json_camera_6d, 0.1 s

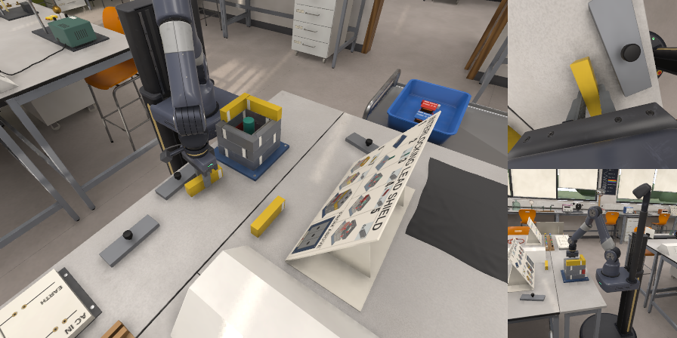R -154 34 837, 2 69 72, -69 -51 51, 25. Base. Camera 644, -3 -70 -72
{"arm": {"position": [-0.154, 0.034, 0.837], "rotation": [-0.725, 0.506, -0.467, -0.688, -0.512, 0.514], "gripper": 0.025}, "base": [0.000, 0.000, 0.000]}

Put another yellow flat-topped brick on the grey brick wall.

{"arm": {"position": [-0.154, 0.031, 0.835], "rotation": [-0.725, 0.506, -0.467, -0.688, -0.514, 0.512], "gripper": 0.000}, "base": [0.000, 0.000, 0.000]}
